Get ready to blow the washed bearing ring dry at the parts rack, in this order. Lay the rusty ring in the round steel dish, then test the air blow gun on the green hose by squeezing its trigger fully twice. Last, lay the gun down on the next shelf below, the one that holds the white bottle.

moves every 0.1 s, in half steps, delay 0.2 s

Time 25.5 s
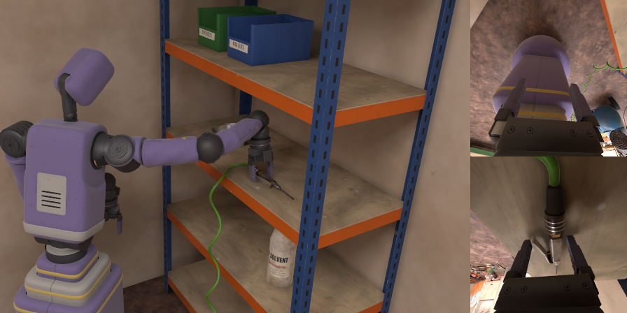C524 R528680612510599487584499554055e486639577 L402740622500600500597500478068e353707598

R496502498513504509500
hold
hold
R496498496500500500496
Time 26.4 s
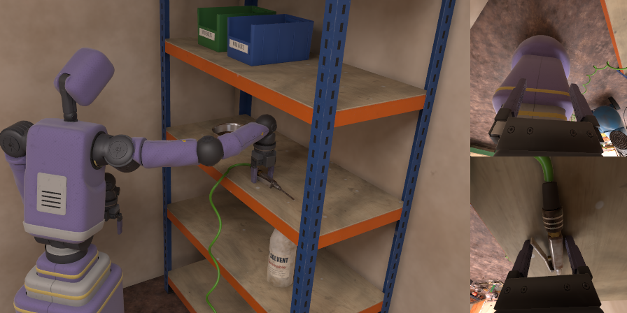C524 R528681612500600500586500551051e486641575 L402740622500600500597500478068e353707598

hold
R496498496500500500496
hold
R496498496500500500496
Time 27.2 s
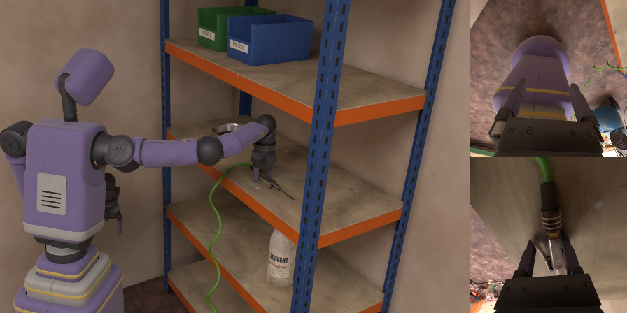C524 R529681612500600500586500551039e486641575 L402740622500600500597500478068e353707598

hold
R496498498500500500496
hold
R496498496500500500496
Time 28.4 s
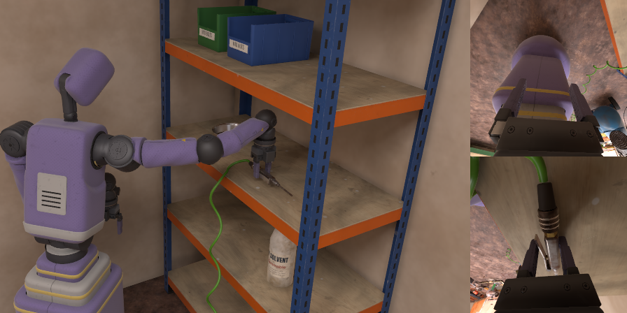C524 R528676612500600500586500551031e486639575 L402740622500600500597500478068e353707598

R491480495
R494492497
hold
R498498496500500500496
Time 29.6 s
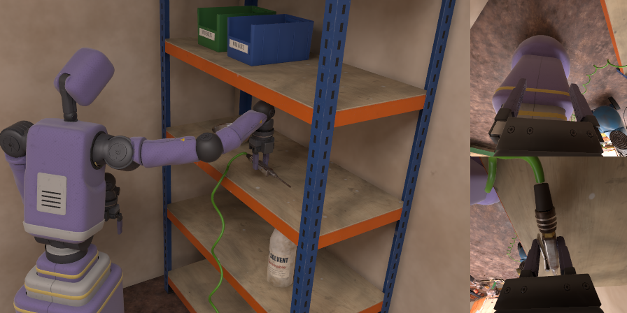C524 R526669611500600500586500551025e486638575 L402740622500600500597500478068e353707598

hold
hold
hold
R496496496500500500509
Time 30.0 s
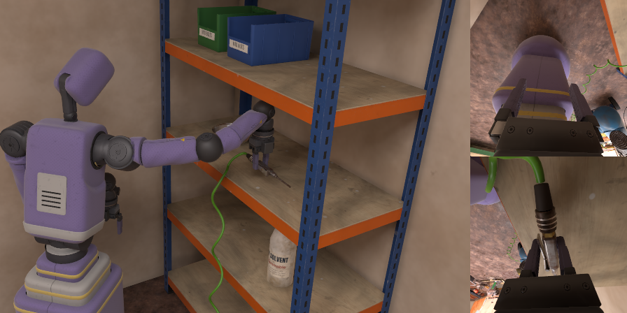C524 R526669611500600500586500551025e486638575 L402740622500600500597500478068e353707598

hold
hold
R498498496500500500509
hold
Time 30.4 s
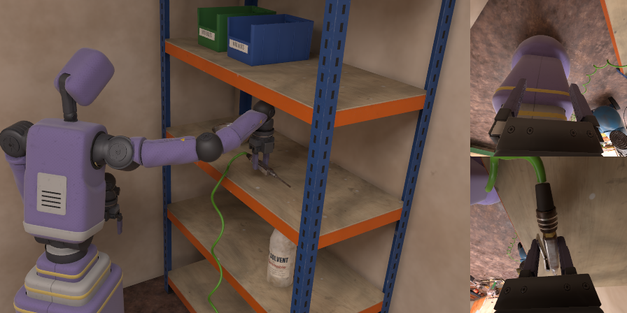C524 R526669611500600500586500551027e486638575 L402740622500600500597500478068e353707598

R496496496502502500509
hold
R496496496500500500509
R496498498
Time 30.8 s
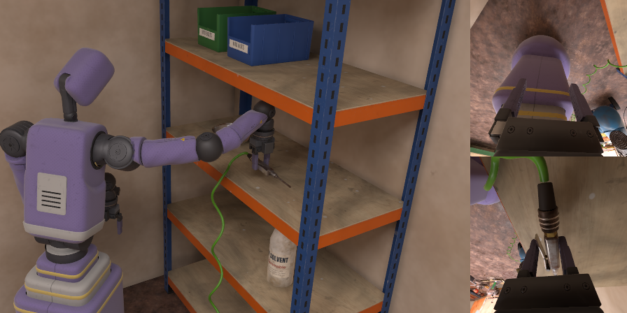C524 R526669611500600500586500551030e486638575 L402740622500600500597500478068e353707598

R496498498500500498509
hold
R496496496500500500509
hold
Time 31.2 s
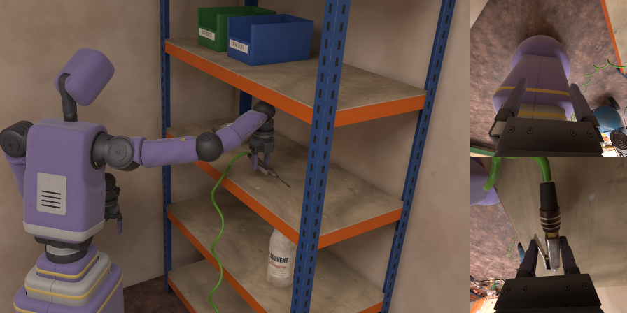C524 R526669611500600500586500551033e486638575 L402740622500600500597500478068e353707598

R496498496500500500509
hold
R496496496500500500509
hold
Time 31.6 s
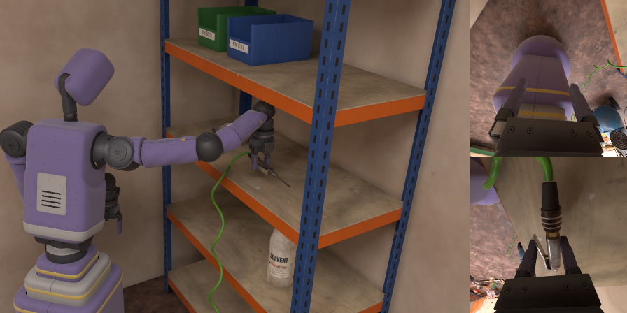C524 R526669611500600500586500551035e486638575 L402740622500600500597500478068e353707598

R496496498500500500509
hold
hold
hold
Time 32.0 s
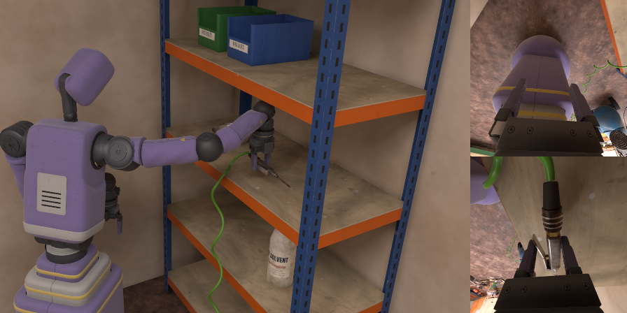C524 R526669611500600500586500551037e486638575 L402740622500600500597500478068e353707598

hold
hold
hold
hold
R496498496502500500509
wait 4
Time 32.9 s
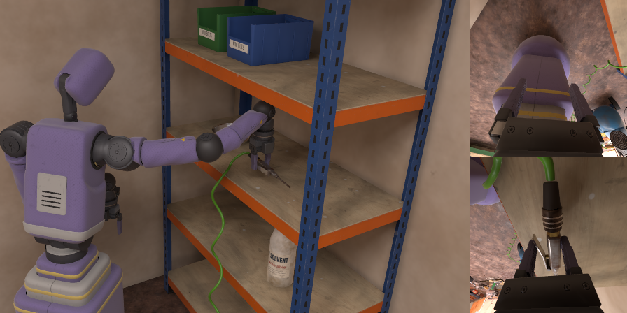C524 R526669611500600500586500551037e486638575 L402740622500600500597500478068e353707598

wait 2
R496496496500502500490
hold
R496498498500500500490
R496498498500500500490
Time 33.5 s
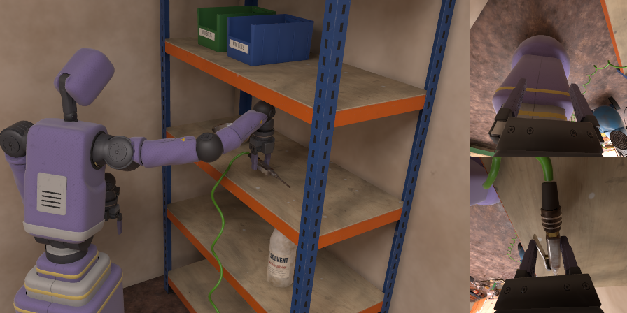C524 R526669611500600500586500551030e486638575 L402740622500600500597500478068e353707598

R496496496500500500490
R495496494500500498490
R496498496500500498490
R496498496500500500490
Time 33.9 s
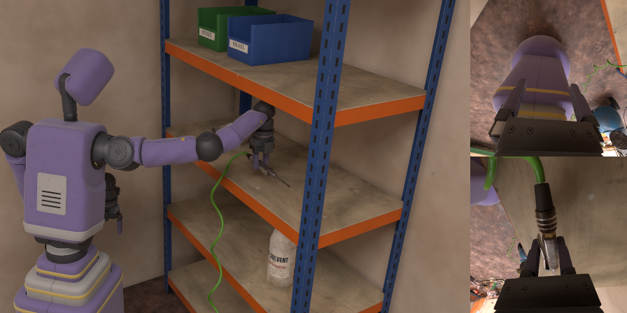C524 R526669611500600500586500551025e486638575 L402740622500600500597500478068e353707598

hold
hold
R496496496500500500509
hold
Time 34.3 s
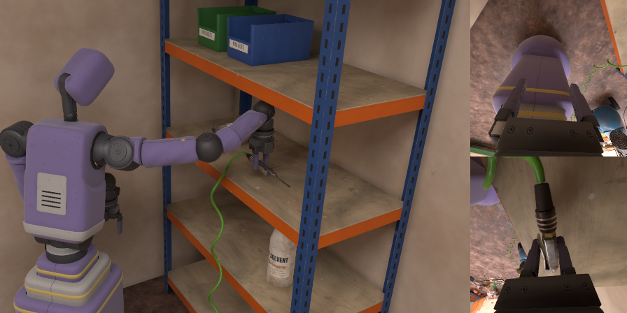C524 R526669611500600500586500551025e486638575 L402740622500600500597500478068e353707598

hold
R496498496500500500509
hold
R498498496500500500509
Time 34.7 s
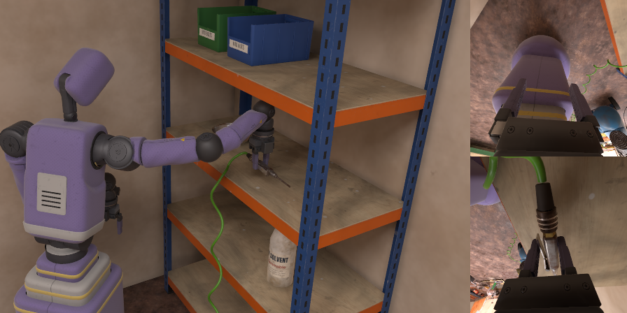C524 R526669611500600500586500551029e486638575 L402740622500600500597500478068e353707598

hold
R496496496500500500509
hold
R496496496500500498509
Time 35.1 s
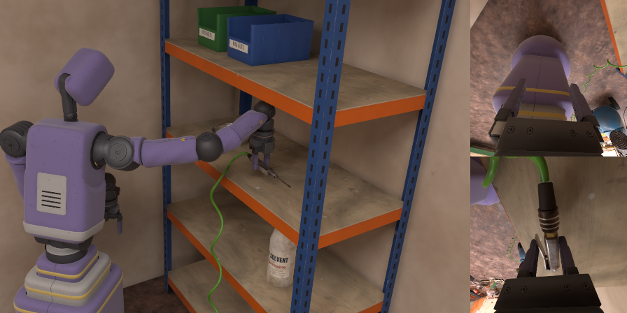C524 R526669611500600500586500551032e486638575 L402740622500600500597500478068e353707598

hold
R496498498500502500509
hold
R496496496500500500509
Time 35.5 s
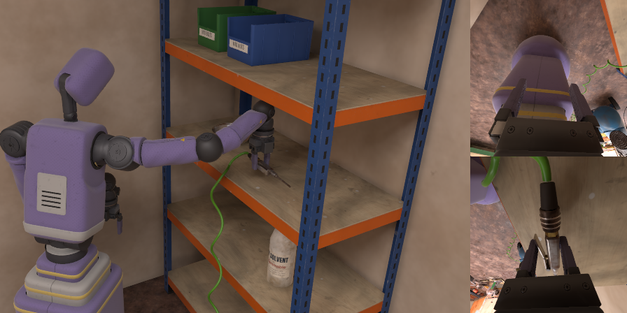C524 R526669611500600500586500551034e486638575 L402740622500600500597500478068e353707598

hold
R496498496502500500509
R496498498
R492496499500500500507
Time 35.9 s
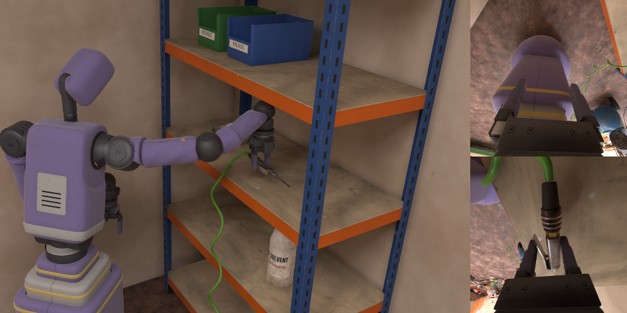C524 R526669611500600500586500551036e486638575 L402740622500600500597500478068e353707598

R475496507
R451498516
R429496526
R411496534502498502500
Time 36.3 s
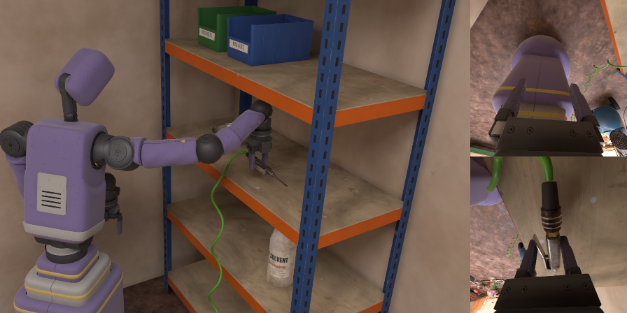C524 R523669612500600500586500551035e486639574 L402740622500600500597500478068e353707598

R404498537
R402498537500498502500
R402496537
R402496537
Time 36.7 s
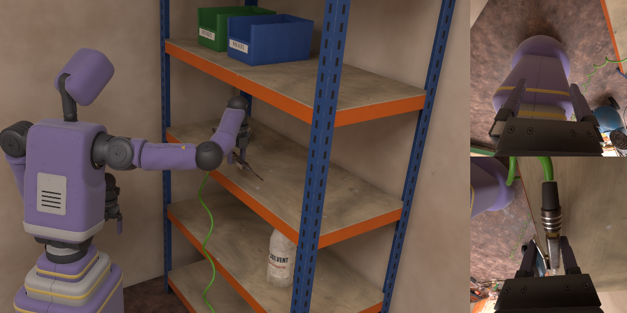C524 R505669620501600500586499552035e486643571 L402740622500600500597500478068e353707598

R400498538500498502500
R401502535e497468529
R412522522502494502500
R426548504502488504500
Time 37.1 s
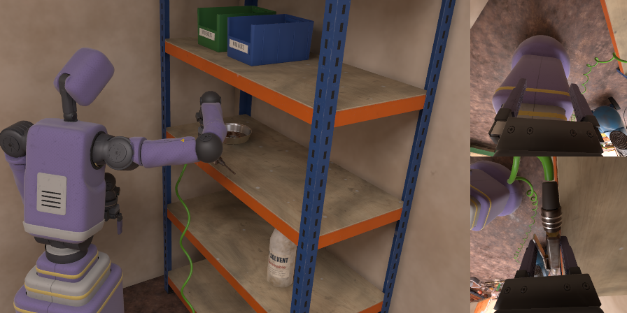C524 R484669628501600499585499553035e486638574 L402740622500600500597500478068e353707598

R455568479500486504500
R483582458500486502500
R496586450500484500500
R500586450500484500500
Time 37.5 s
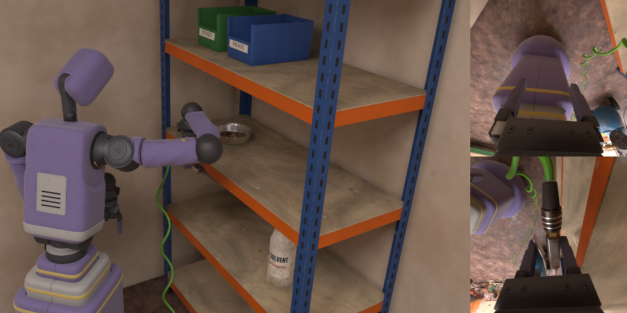C524 R471682627500600500580500560035e486639575 L402740622500600500597500478068e353707598

R502586449500484500500e484562447
R502586447500484500500e476556446
R502584449500484500500
R503578453500486500500
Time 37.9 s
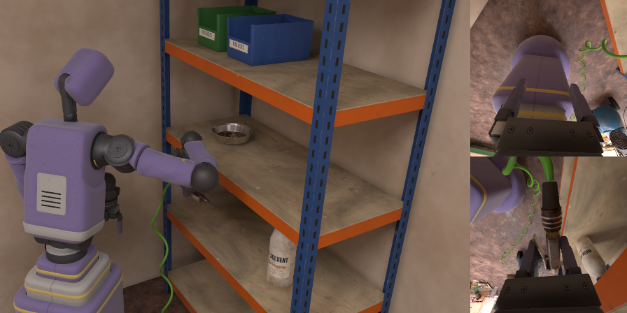C524 R472702617500600500572500569035e484656563 L402740622500600500597500478068e353707598

R501564460500488498500
R501544472500490498500
R498520486
hold
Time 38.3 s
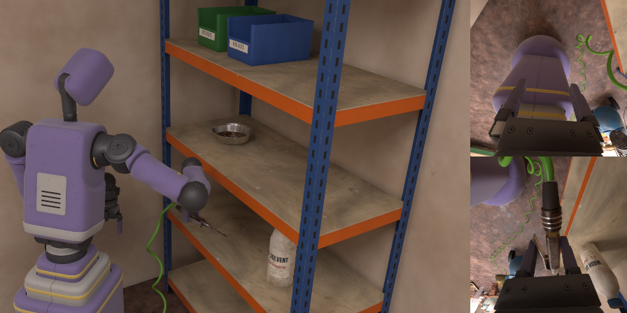C524 R473718607500600500565500576035e478665552 L402740622500600500597500478068e353707598

R498496498
hold
hold
hold
